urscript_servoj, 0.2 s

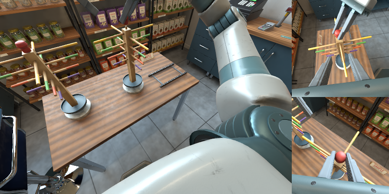R joints 94 47 -60 94 -92 87 11, 719 -255 1235, 49 35 -80, 58 -81 0, 31. L joints 94 2 -42 60 -94 97 -24, 704 -117 1291, 7 -64 -77, -99 -10 0, 50. Torso joints 702. Base. Camera 123 -39 1420, 54 -30 -79, -49 -87 0
servoj([1.6463, 0.8269, -1.0391, 1.6472, -1.6138, 1.5128, 0.2005]) # right
rq_move(193) # right
servoj([1.6440, 0.0274, -0.7308, 1.0547, -1.6394, 1.7001, -0.4212]) # left
rq_move(155) # left
set_torso([0.702])
set_base([0.000, 0.000, 0.0000])

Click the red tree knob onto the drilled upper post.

servoj([1.6387, 0.8308, -1.0400, 1.6510, -1.6165, 1.5067, 0.1990]) # right
rq_move(255) # right
servoj([1.6442, 0.0266, -0.7310, 1.0538, -1.6396, 1.6999, -0.4214]) # left
set_base([0.000, 0.000, 0.0001])
